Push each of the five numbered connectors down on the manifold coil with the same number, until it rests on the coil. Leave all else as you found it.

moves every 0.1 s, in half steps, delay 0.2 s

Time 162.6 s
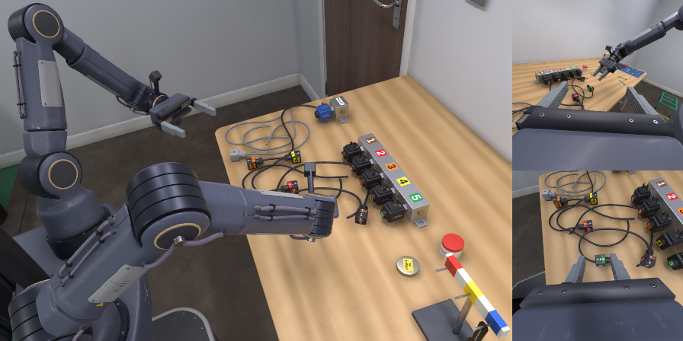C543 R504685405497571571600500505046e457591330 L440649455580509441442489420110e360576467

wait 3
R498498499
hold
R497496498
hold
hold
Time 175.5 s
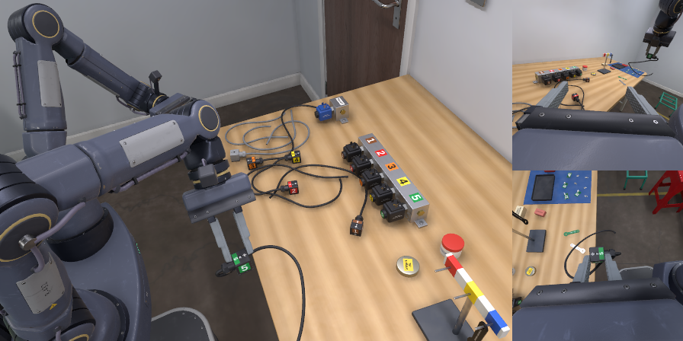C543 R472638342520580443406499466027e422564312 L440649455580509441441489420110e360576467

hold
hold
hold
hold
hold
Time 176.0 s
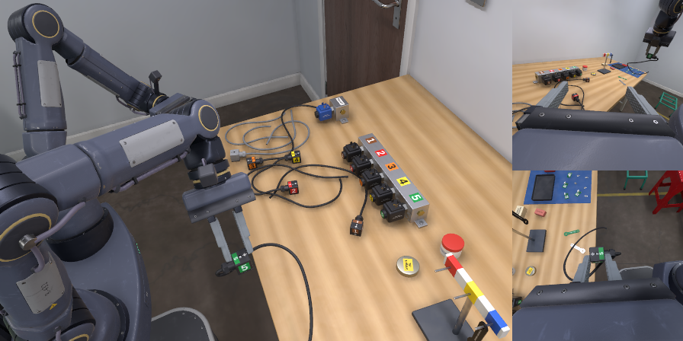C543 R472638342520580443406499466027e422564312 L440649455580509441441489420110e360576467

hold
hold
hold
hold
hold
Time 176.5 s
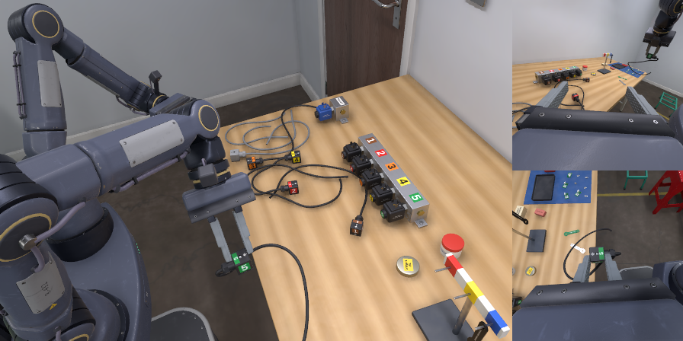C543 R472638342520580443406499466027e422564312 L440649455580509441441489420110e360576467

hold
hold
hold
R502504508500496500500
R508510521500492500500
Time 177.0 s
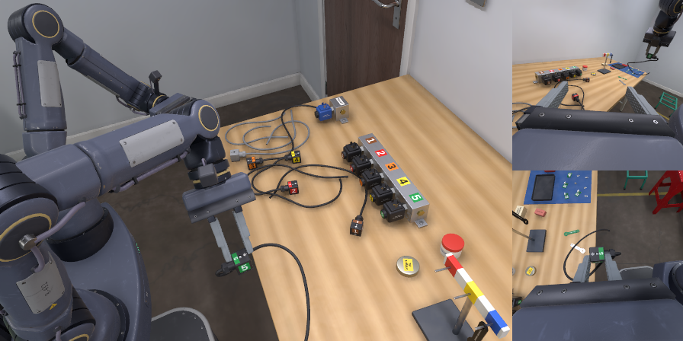C543 R472638342520580443406499466027e422564312 L440649455580509441441489420110e360576467

R518524550499482502500
R527536572499472502500
R534544588500466500500
R533546590500466500500
R530554579502472501500
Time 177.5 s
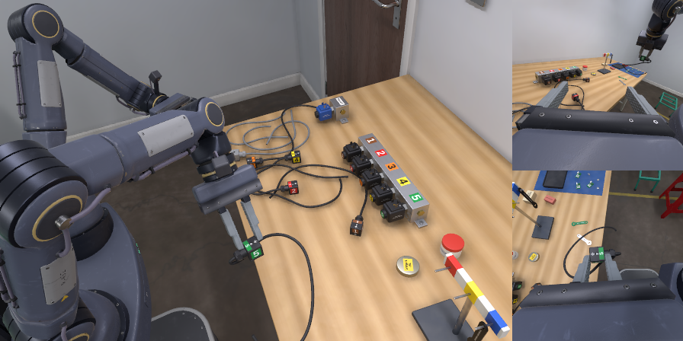C543 R476644353527579446412498453027e427566318 L440649455580509441442489420110e360576467

R529566562502476501500
R526582533
R522596510501494498500
R518602495501498498500
R517604492
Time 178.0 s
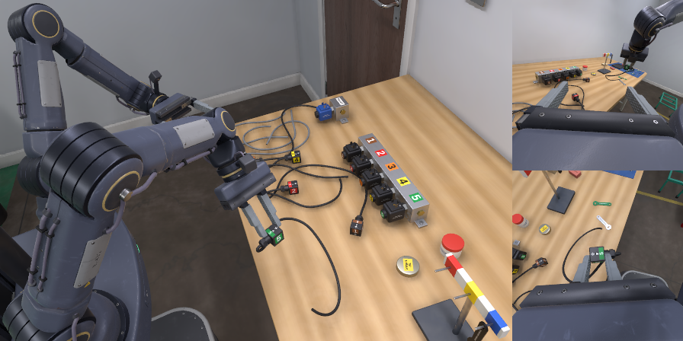C543 R484661369537580452423497437027e438573333 L440649455580509441442489420110e360576467

R517606492e548550533
R517602492
R512594493
R508580495
R504562498
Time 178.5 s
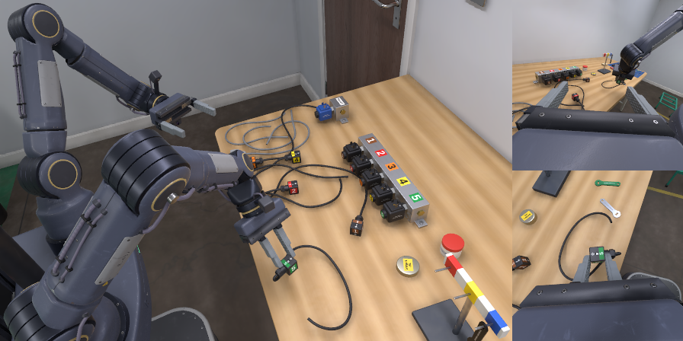C543 R489688368537580452423498436027e449584342 L440649455580509441442489420110e360576467

R501546498
R499528497
R498514499
R498506499
hold
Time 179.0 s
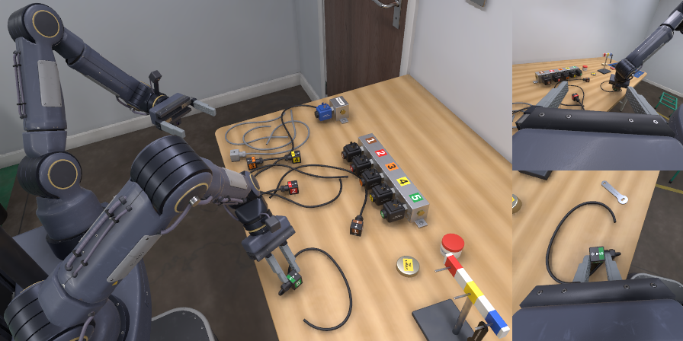C543 R490700367538579452423498436027e454593348 L440649455580509441441489420110e360576467

hold
R497504501502500501519 L503506495500500504460
L509520489501502510460
R499498502 L523546479503504525460
R498488503 L533572471506506539500
R496466507 L542590468508504550500
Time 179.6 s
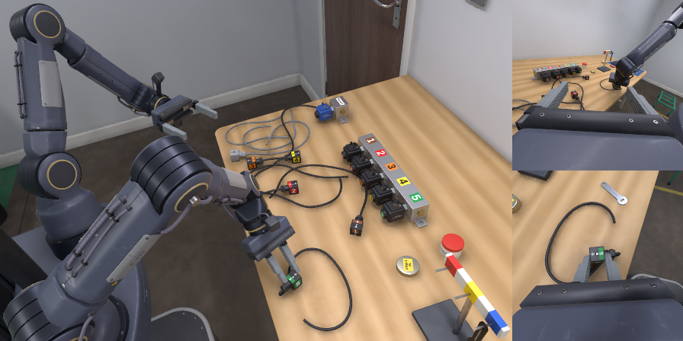C543 R489700367538579451423497436027e454593348 L441652454579513440441486420110e361577467

R498438506503498499500 L547594468513500554460
R519424507501492498500 L555584469521492556462
R545424507498484496500 L564566474528484553500
R575430510497478493500 L580542482535476546500
R595440511495472492500 L594520491537468535500
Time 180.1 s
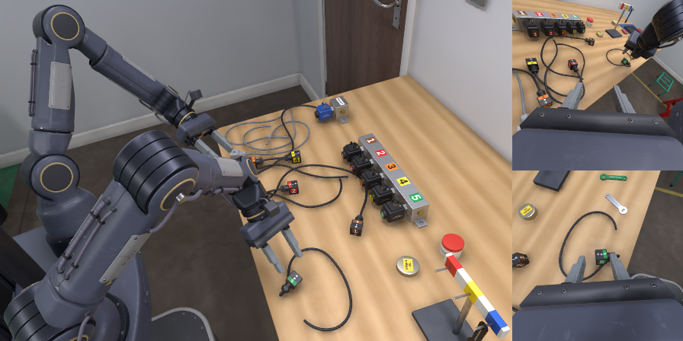C543 R492688369540579454426498433046e451587344 L454674447565552444452471417049e373579466

R607456511496470491500 L602504492536462518500
R607470511495468490500 L604498490532460502500
R589486509495474492500 L586500488524466492500
R573496509497478493500 L567506488516474489500
R564500508497480493500 L556508491512478489500e516560575
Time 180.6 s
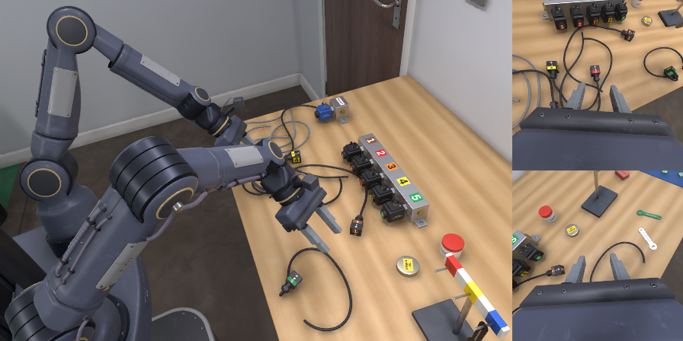C543 R517676372555574462444500417046e451586340 L479678444564575482484490402047e388575452

R554500508497482493500 L551516490510478485500e524582589
R543500506499486494500 L554532487507478481500e541606585
R527500503500492496500 L549540486506482480500
R513500499501496498500 L530542491501488487500
R501498498500498500500 L510532495
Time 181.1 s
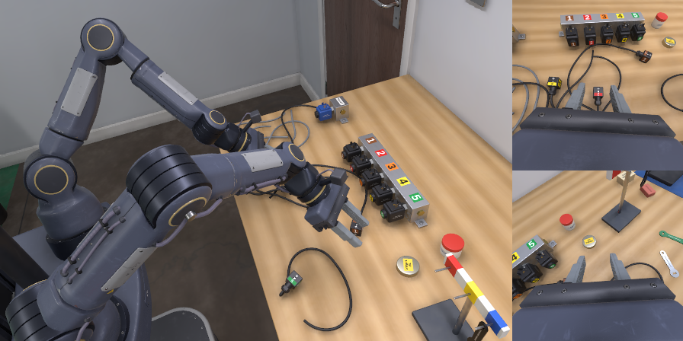C543 R531676374564571470457500410046e455590340 L493684440574567501503499400047e396590466

L498516499
L496506500
L498502499
hold
hold
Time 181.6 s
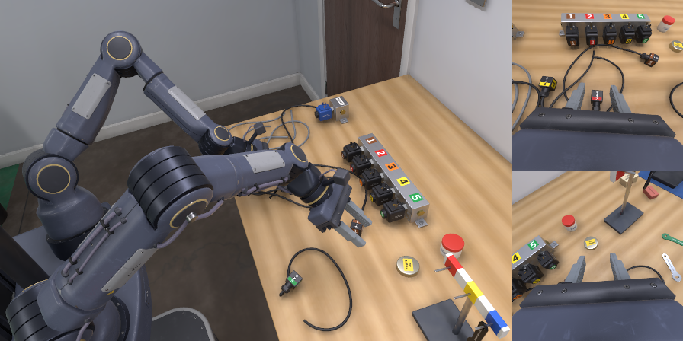C543 R532676374564571470458500409046e456591340 L496689440577564504506500400047e401602472

hold
hold
hold
R499498502 L497496498
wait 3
L498506499500500500492
L501518498
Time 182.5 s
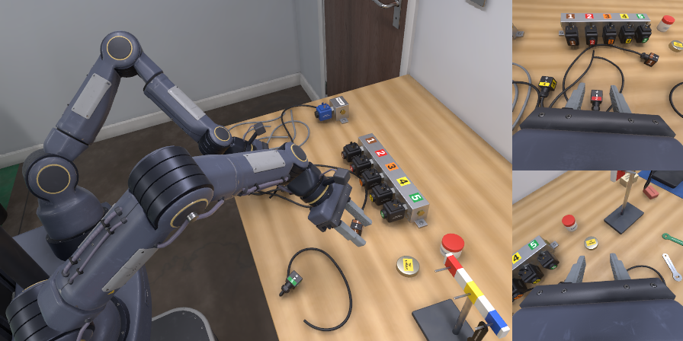C543 R532676375564571470458500409046e456591340 L496689439577564504506500400047e401602472

L506532499
L510542499500498500500
L509546501
L506540499
L503526499
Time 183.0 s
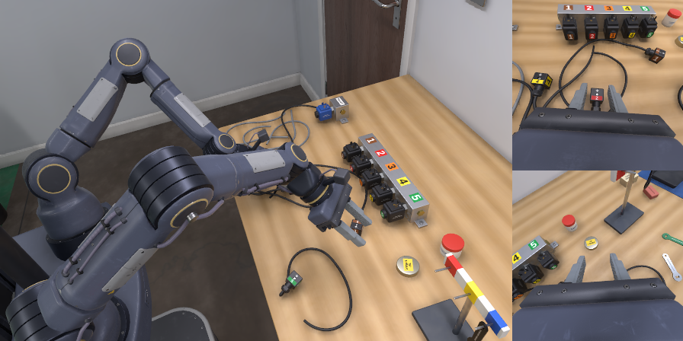C543 R532676375564571470458500409046e456591340 L498697439576564505507500400039e404608473

L501516498
L501506498
hold
hold
L497498501500500500462
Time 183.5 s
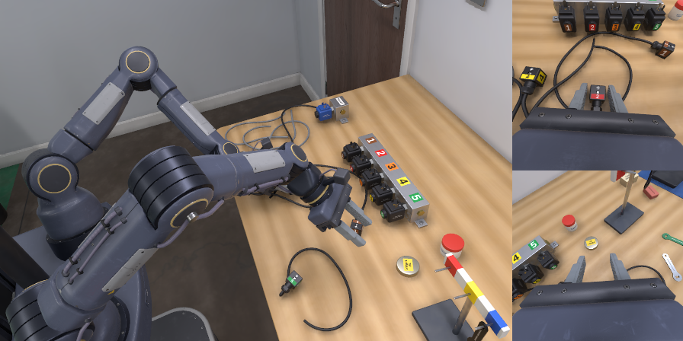C543 R532676375564571470458500409046e456591340 L499702439576564505507500400039e406615474

hold
L498498499
hold
hold
hold
L498496499
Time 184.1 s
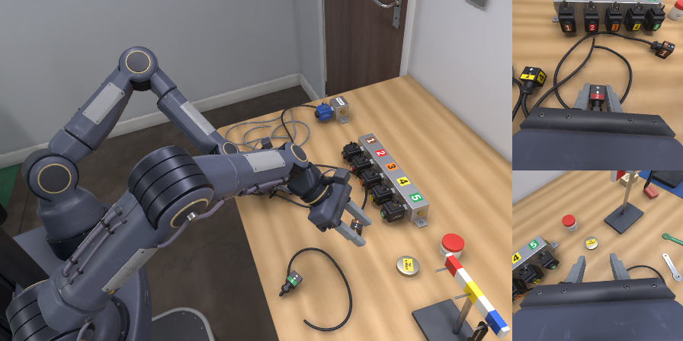C543 R532676375564571470458500409046e456591340 L499702439576564505507499400028e406615474

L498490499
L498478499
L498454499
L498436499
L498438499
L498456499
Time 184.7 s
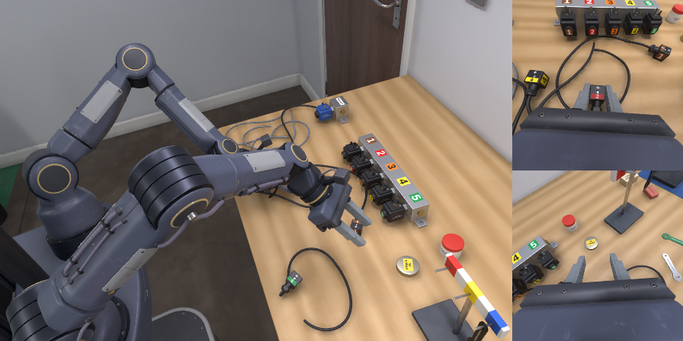C543 R532676375564571470458500409046e456591340 L499698440576564505507499400027e405610473

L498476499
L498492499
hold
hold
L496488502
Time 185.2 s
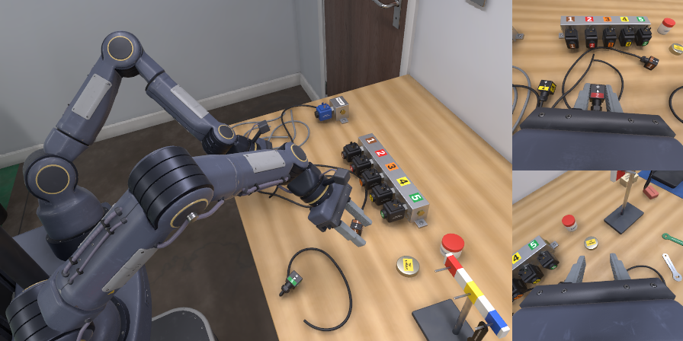C543 R532676375564571470458500409046e456591340 L498688439576564505507499400027e402602470

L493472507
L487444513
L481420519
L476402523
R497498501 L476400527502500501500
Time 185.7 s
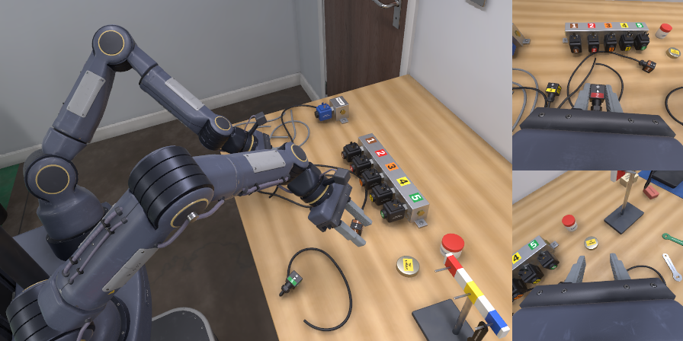C543 R532676375564571470458500409046e456591340 L497681442577564505507499400027e399597469

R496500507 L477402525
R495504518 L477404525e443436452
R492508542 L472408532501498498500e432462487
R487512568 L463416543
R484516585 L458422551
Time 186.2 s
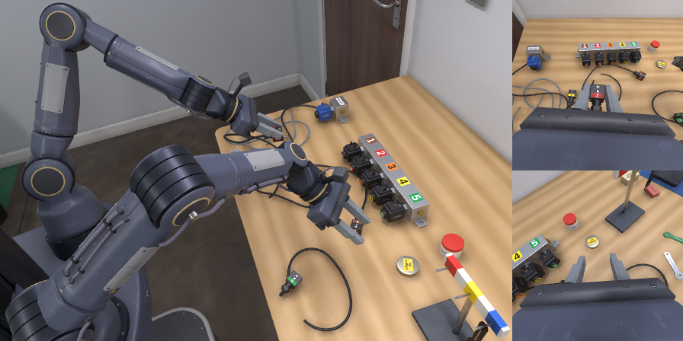C543 R532677377564571470458500409046e456591341 L491656448577564505507500400027e383576457

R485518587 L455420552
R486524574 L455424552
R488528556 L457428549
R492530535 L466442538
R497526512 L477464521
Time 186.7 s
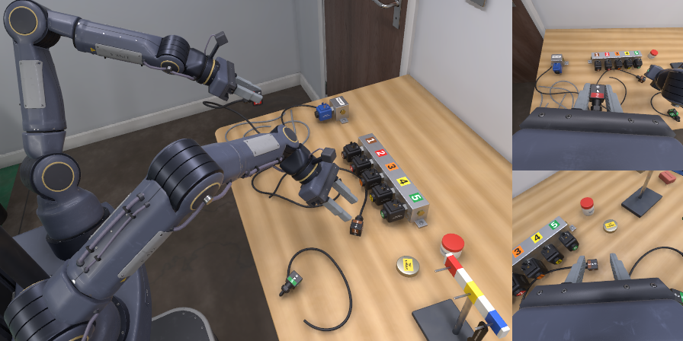C543 R529682397564571470458500409046e456601355 L480636462577564506508500400027e363572461

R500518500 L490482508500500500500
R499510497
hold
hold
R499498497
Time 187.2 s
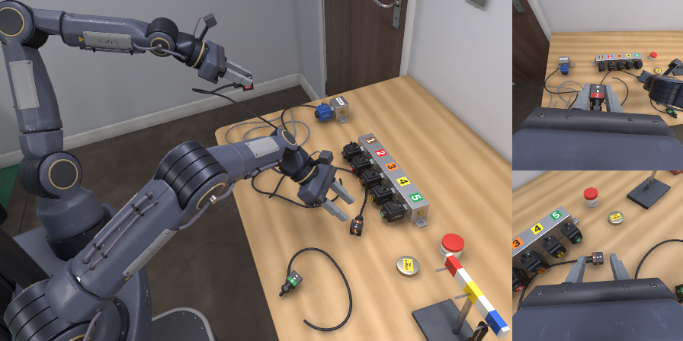C543 R528688401564571470458500409046e457606360 L477629467577564506508500400027e355572461

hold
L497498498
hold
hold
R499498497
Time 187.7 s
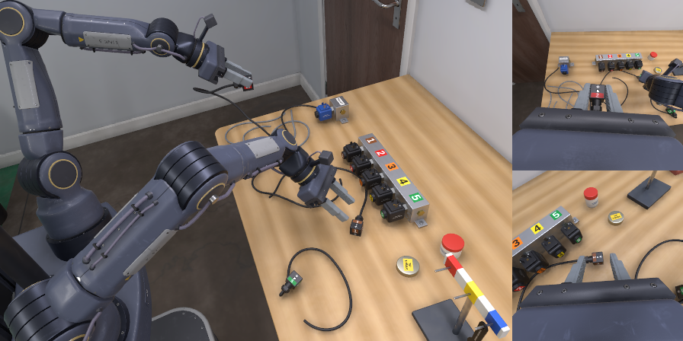C543 R528688401564571470458500409046e457606360 L477629467577564506508500400027e355572461

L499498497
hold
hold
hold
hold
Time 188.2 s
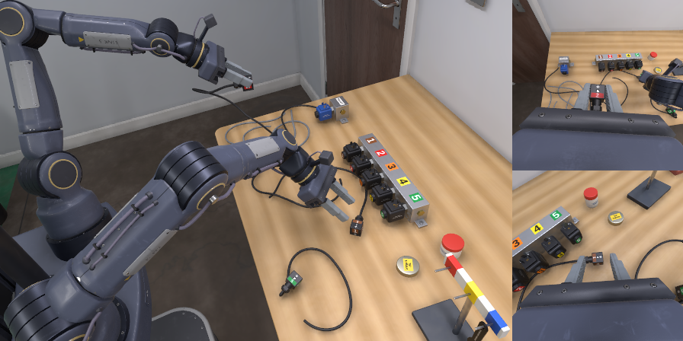C543 R528688401564571470458500409046e457606360 L477629467577564506508500400027e355572461

hold
hold
hold
hold
hold
